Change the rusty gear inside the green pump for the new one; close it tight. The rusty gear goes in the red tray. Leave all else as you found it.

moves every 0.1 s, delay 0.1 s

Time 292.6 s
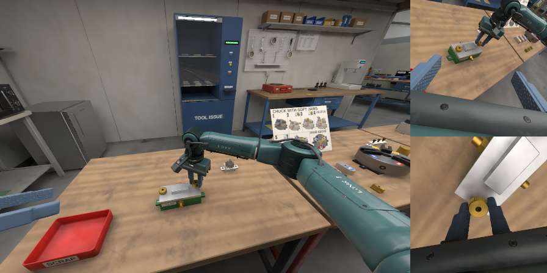C528 R493607351501600500411500546028e561552320 L428556295562539568579467447110e377573194

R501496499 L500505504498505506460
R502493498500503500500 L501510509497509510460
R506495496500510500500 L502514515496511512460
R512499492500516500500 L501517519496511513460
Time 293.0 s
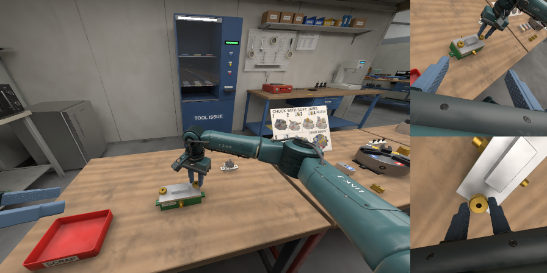C528 R493606350500600500413500549031e562552320 L428559298563547561576473441083e374567198

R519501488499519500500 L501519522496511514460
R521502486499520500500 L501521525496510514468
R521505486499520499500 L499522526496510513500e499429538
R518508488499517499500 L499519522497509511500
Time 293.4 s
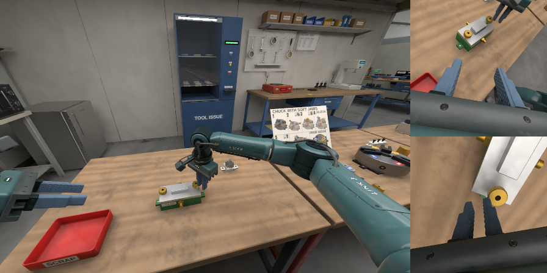C528 R500605346499600500430499572011e570552319 L429568308561564547570484431047e367540210

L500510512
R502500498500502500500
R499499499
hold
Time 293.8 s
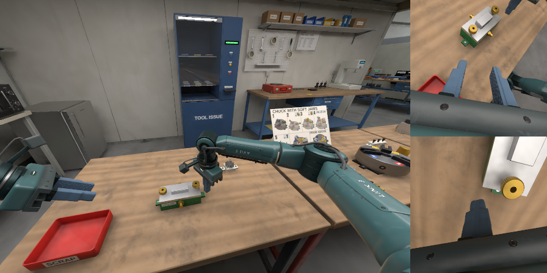C528 R504607343500600500439500579000e575553318 L428571312559569542567488427038e369527219

L501500500
R498499501500500500538 L500500500
R492494505
R485488510
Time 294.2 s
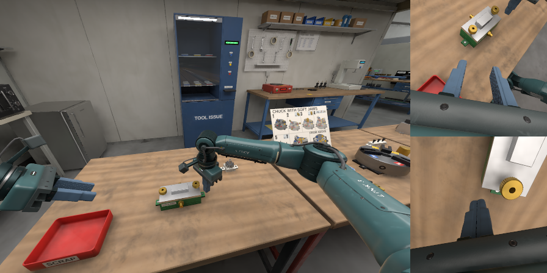C528 R503607344500600500439500579004e574553318 L429571312559569542567488427038e369527219

R480485513
R479484514
R483487512
R488491508
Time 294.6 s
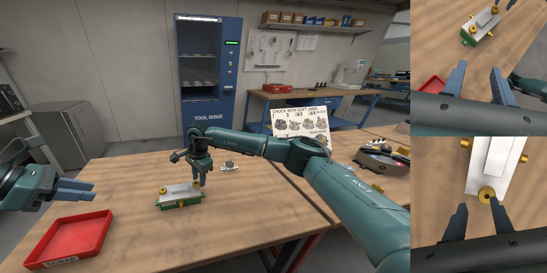C528 R495601349500600500439500579038e565550320 L429572312559569542567488427038e369527219

R494496504
hold
hold
R501501500
R501510500500500500497
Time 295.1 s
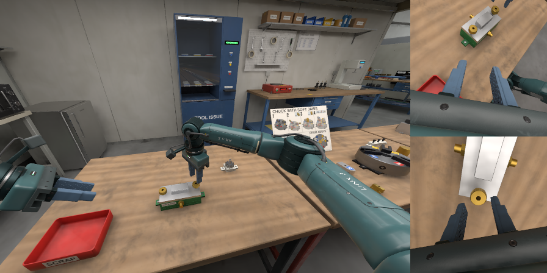C528 R493599351500600500439500579038e561549320 L429571312559569542567488427038e369527219

R500518500500500500497
R500519500
R500514500
R500511500
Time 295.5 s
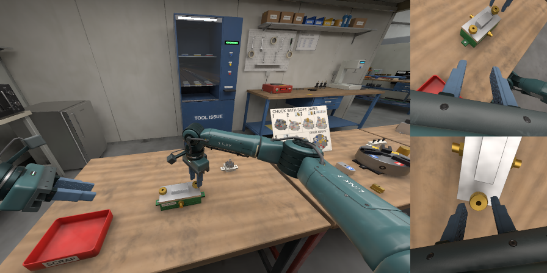C528 R493605351500600500439500579038e561552320 L429571312559569542567488427038e369527219

R501510500
R500507500
hold
hold
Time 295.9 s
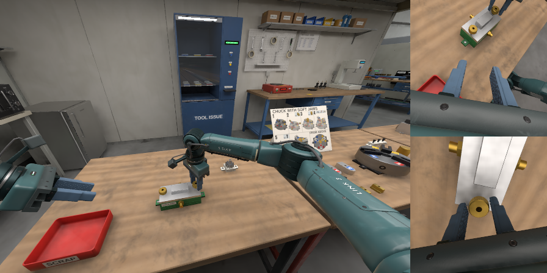C528 R493609351500600500439500579035e562554320 L429571312559569542567488427038e369527219

R500500500500500500465
hold
hold
hold
